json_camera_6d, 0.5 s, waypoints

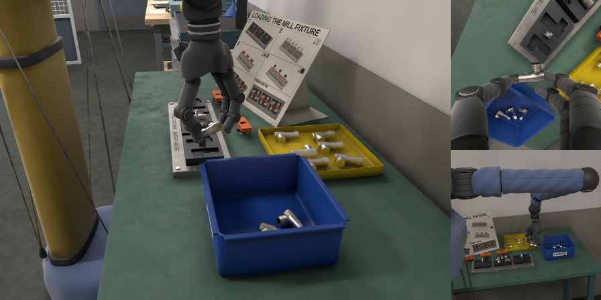R -28 -48 760, 5 88 47, 72 -35 59, 51, tips 0 -38 176, 15 42 178, -15 30 176. Base. Camera 456, 0 -88 -47
{"arm": {"position": [-0.028, -0.048, 0.760], "rotation": [-0.689, -0.310, 0.656, 0.724, -0.353, 0.593], "gripper": 0.051, "thumb": [0.000, -0.038, 0.176], "index": [0.015, 0.042, 0.178], "middle": [-0.015, 0.030, 0.176]}, "base": [0.000, 0.000, 0.000]}

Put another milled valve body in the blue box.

{"arm": {"position": [0.008, 0.009, 0.655], "rotation": [-0.981, -0.048, 0.189, 0.187, -0.496, 0.848], "gripper": 0.036, "thumb": [0.000, -0.028, 0.174], "index": [0.015, 0.029, 0.176], "middle": [-0.015, 0.030, 0.176]}, "base": [0.000, 0.000, 0.000]}
